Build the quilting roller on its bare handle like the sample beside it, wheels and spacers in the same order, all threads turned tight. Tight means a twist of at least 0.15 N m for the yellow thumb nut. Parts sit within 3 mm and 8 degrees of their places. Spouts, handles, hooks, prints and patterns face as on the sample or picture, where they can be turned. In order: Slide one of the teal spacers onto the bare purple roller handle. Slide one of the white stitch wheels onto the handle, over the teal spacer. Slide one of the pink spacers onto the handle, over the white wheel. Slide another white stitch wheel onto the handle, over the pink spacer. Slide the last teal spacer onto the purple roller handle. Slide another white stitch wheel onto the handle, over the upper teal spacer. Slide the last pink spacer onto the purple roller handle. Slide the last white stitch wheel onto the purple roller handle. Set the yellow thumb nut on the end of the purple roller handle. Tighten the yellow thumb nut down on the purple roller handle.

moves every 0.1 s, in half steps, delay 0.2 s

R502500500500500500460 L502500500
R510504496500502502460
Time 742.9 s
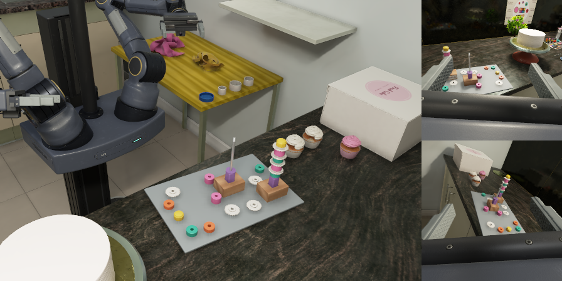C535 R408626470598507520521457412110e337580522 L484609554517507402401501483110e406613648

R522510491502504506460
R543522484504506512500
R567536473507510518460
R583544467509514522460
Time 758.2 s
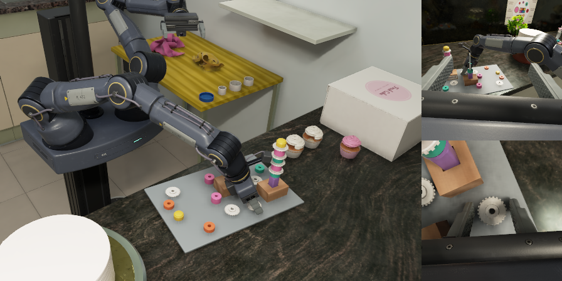C535 R543694453547588510520500402044e450626487 L485610554517507402401501483110e406613648

R498496500500500500490
R498484500500500500490
R496468500
R496440500
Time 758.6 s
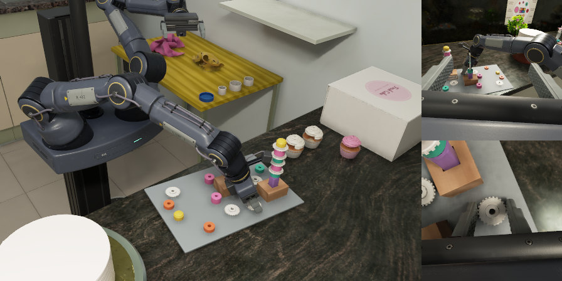C535 R543693452546588510520500402042e450626487 L485610554517507402401501483110e406613648

R494416500
R490402500500502500500
R486400503500504500500
R482402509500508500500
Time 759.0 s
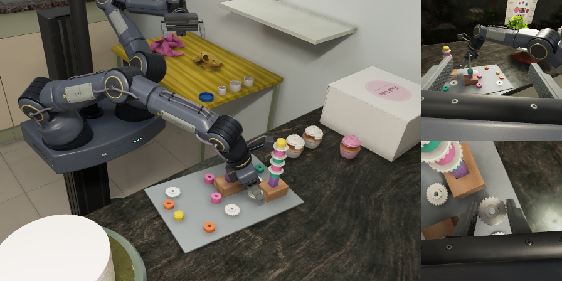C535 R542682452547588509520500402042e448622487 L484610554517507402401501483110e406613648

R479402515500512500500
R471408525500514500500
R463412533500518500500
R458432546500520500500e460426566
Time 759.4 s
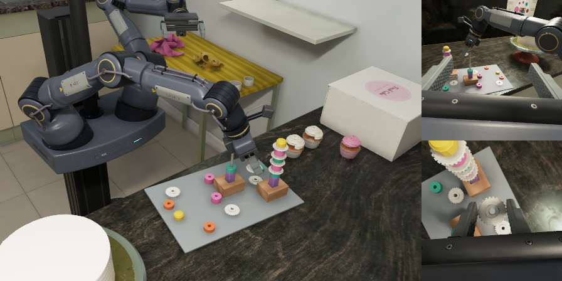C535 R538658454547588506513500401042e444612490 L485610554517507402401501483110e406613648

R454450552500518500500e459432572
R458470552500514500500e458442564
R464490545500512500500e464456549 L496498500
R475506531
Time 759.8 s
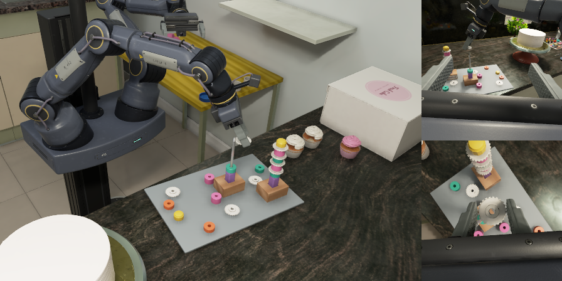C535 R529645465548588500499500400042e435596503 L484610554517507402401501483110e406613648

R487512515
R494508504500502500500
hold
hold
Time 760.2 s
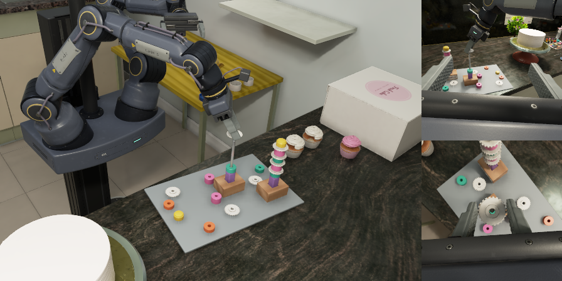C535 R525646470548588498495500400042e429589510 L484609554517507402401501483110e406613648

hold
R500502500500500502500
R502504502500500504500
R502508500500500508500
R500510500500500510500
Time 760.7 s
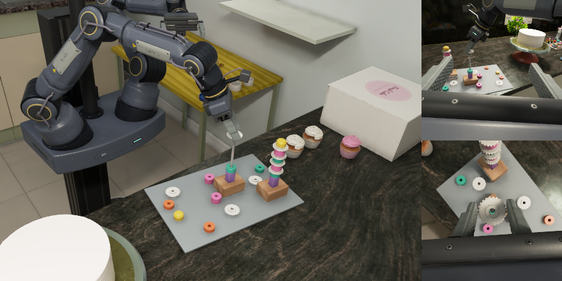C535 R525646470547588497494500400042e430589511 L484609554517507402401501483110e406613648

R498512500500500510500
R498508500500500508500
R498510500500500506500
R498510498
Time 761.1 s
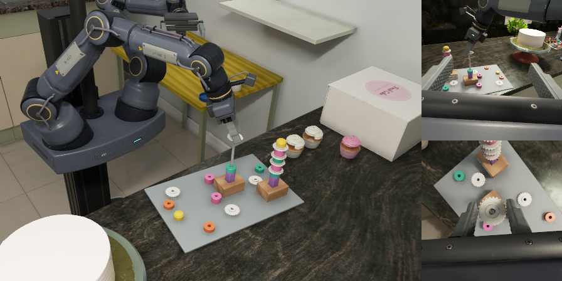C535 R526649471541591497494500400042e433592510 L484609554517507402401501483110e406613648

R498508500500500498500
R496508500500498494500
R496504500500498492500
hold
